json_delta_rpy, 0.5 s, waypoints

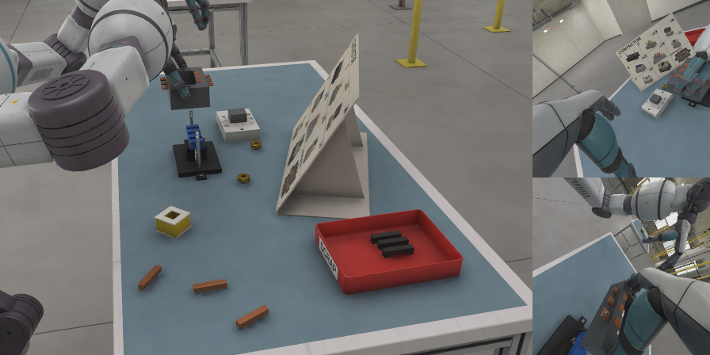R 551 353 173, 39 15 -91, -36 93 0, 119, tips 22 -17 149, 30 139 147, 6 137 152. L 465 627 240, 0 0 -100, -100 0 0, 119, tips 21 14 152, 30 -130 154, 6 -130 154. Base. Camera 949 -972 676, -13 86 -49, 99 15 0

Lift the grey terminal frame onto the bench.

{"right": {"position": {"x": -38.1, "y": 85.3, "z": -11.1}, "rotation": {"roll": 0.4, "pitch": -0.3, "yaw": 0.5}, "thumb": {"thumb_x": -4.0, "thumb_y": 24.0, "thumb_z": 4.0}, "index": {"index_x": -0.9, "index_y": -17.8, "index_z": 5.3}, "middle": {"middle_x": -0.3, "middle_y": -17.6, "middle_z": 2.4}}, "left": {"position": {"x": -0.2, "y": -0.2, "z": 0.4}, "rotation": {"roll": -0.1, "pitch": -0.1, "yaw": 0.0}}, "base": {"forward": 0.1, "left": -0.2, "turn_left": 0.0}}
